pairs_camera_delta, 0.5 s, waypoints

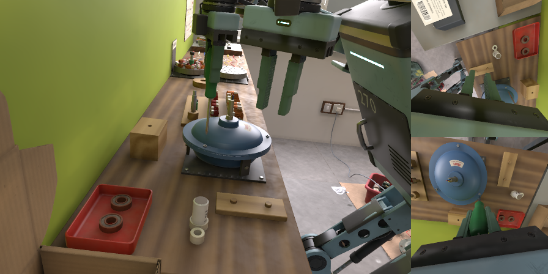R 13 -129 640, -9 91 41, 28 42 -86, 27. L 96 -48 436, -10 90 42, -83 -31 46, 22. Base. Camera 387, 9 -90 -42

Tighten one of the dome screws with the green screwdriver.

R: position x=-3 y=+22 z=+10 rotation rx=-0.4 ry=+4.2 rz=+1.9 grip=-27 | L: position x=+0 y=+0 z=+0
